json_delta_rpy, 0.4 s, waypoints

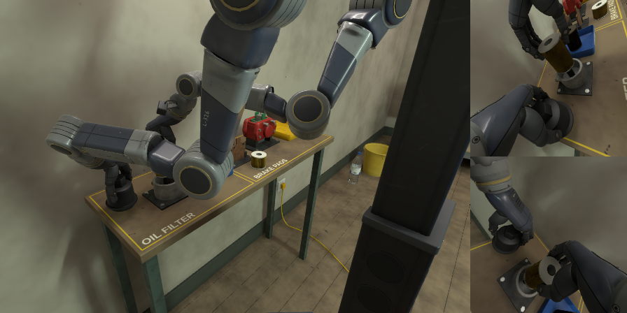R 500 139 153, 0 0 -100, 93 37 0, 50, tips 15 14 124, 21 80 126, 4 80 126, -13 73 122, -28 75 110. L 508 278 82, 0 0 -100, -64 76 0, 64, tips 16 -10 125, 21 -88 126, 3 -89 125, -12 -82 121, -27 -84 109. Base. Camera -158 505 496, 62 -65 -44, -72 -69 0

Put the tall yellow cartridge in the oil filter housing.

{"right": {"position": {"x": -2.0, "y": -2.3, "z": -31.2}, "rotation": {"roll": 0.0, "pitch": 0.0, "yaw": -0.1}, "grip": 0.36, "thumb": {"thumb_x": 5.0, "thumb_y": 43.1, "thumb_z": -14.0}, "index": {"index_x": -2.2, "index_y": -27.0, "index_z": -6.1}, "middle": {"middle_x": 1.0, "middle_y": -17.1, "middle_z": -4.0}, "ring": {"ring_x": 0.0, "ring_y": -2.0, "ring_z": 0.0}, "little": {"little_x": 0.0, "little_y": -2.0, "little_z": 0.0}}, "left": {"position": {"x": -0.1, "y": -0.2, "z": 0.6}, "grip": 0.51, "thumb": {"thumb_x": 1.5, "thumb_y": -33.0, "thumb_z": -6.1}, "index": {"index_x": -1.0, "index_y": 18.2, "index_z": -1.2}, "middle": {"middle_x": 1.1, "middle_y": 11.0, "middle_z": -1.1}, "ring": {"ring_x": 0.5, "ring_y": 3.6, "ring_z": 0.4}}}
